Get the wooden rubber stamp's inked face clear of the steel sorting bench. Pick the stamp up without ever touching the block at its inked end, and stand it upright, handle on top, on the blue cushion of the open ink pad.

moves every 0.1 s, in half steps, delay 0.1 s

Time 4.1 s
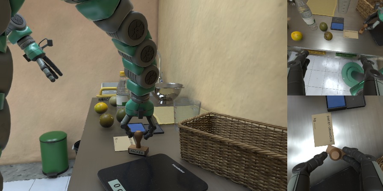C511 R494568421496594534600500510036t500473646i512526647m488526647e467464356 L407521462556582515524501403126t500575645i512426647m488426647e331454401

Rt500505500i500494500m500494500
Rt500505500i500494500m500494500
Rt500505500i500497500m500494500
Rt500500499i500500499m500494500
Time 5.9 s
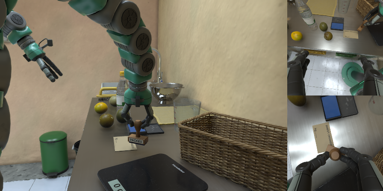C511 R493558429501594535600500497022t500479646i512519647m488518646e461461360 L407521462556582515524501403126t500575645i512426647m488426647e332454401

R492484572500538500500i500490497m500491497
R492486570502540500500t500513495i500489497
R495490568502540500500
R495494566502538500500
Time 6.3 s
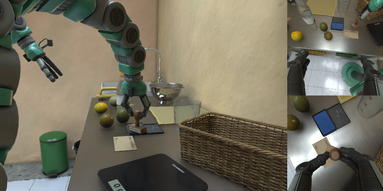C511 R492555444510594532595500469022t500479645i512519647m488518646e450463374 L407521462555582515524501403126t500575645i512426647m488426647e332454401

R495496566502538500500
R495496564502538500500
R495496568502540498500
R494500572502538500500
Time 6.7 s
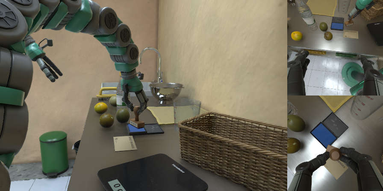C511 R491553457519594528583500444022t500480645i512519647m488518646e444470386 L407521462556582515524501403126t500575645i512426647m488426647e332454401

R492506574500538500500
R494506578502536500500e532540558
R494514574502532500500e538540556
R497518562502524500500
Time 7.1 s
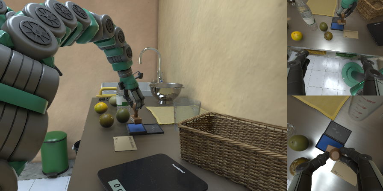C511 R490555473527594522565499424022t500480645i512519647m488518646e446479398 L406521462556582515524501403126t500575645i512426647m488426647e332454401

R500522540502514500500
R500522518
R499512506502502500500
hold
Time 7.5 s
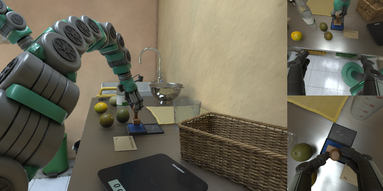C511 R489559480528594520558500419022t500480645i512519647m488518646e452486406 L407521462556582515524501403126t500575645i512426647m488426647e332454401

hold
hold
R500508500
R500516500
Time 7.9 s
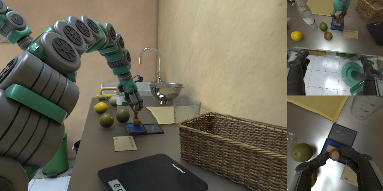C511 R489559480529594520558500418022t500480645i512519647m488518646e452486406 L407521462556582515524501403126t500575645i512426647m488426647e332454401

R500522500
R500520500
R500514500
R500508500
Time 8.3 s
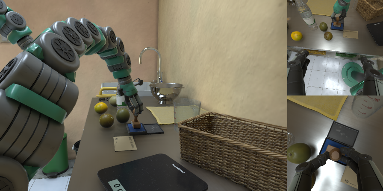C511 R489563480528594520558500418022t500480645i512519647m488518646e451488407 L407521463556582515524501403126t500575645i512426647m488426647e331454401

R500504500
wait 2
Rt500506498i500494498m500495499
R500500500t500499500i500499500m500499500
Ri500501500m500501500
R500498500t500499500i500502500m500502500
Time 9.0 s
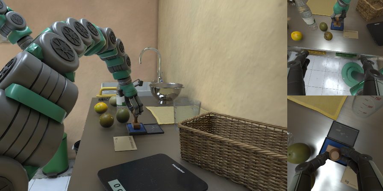C511 R489564480529594520558500418024t500478646i512520647m488518647e451488407 L407521462556582515524501403126t500575645i512426647m488426647e331454401

Rt500499500i500503500m500503500
R500496500t500498500i500503500m500503500
R500490500t500492500i500509500m500509500
R498484498t500487500i500513500m500514500
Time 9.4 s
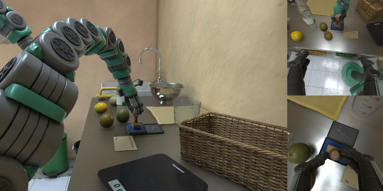C511 R489563480528594520558500418029t500476646i512523647m488521647e451488407 L407521462556582515524501403126t500575645i512426647m488426647e331454401

R494472495t500483500i500517500m500518500
R491460493t500486500i500515500m500516500
R485448490
R481442488
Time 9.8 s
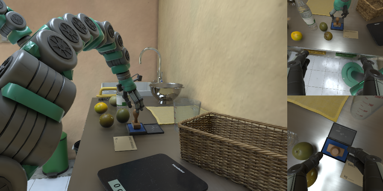C511 R488556479529594520558500418064t500459646i512540647m488539647e450485405 L407521462556582515524501403126t500575645i512426647m488426647e331454401

R481446486t500498500
R483456488
R487470493
R492480495
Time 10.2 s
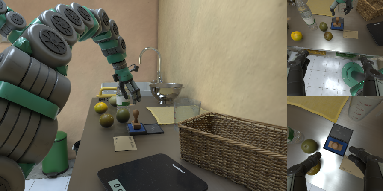C511 R484546477529594521558500418069t500456646i512543647m488542647e447479402 L407521462556582515524501403126t500575645i512426647m488426647e332454401

R496490498
hold
hold
hold
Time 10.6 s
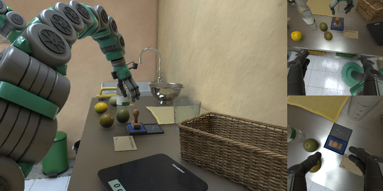C511 R483544476529594520558500418069t500456646i512543647m488542647e447477401 L407521462556582515524501403126t500575645i512426647m488426647e331454401

hold
hold
hold
hold
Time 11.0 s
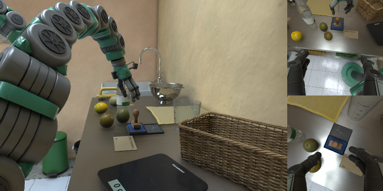C511 R483544476529594520558500418069t500456646i512543647m488542647e447477401 L407521462556582515524501403126t500575645i512426647m488426647e331454401

hold
hold
hold
hold
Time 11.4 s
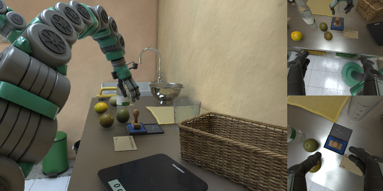C511 R483544476529594520558500418069t500456646i512543647m488542647e447477401 L407521462556582515524501403126t500575645i512426647m488426647e331454401

done
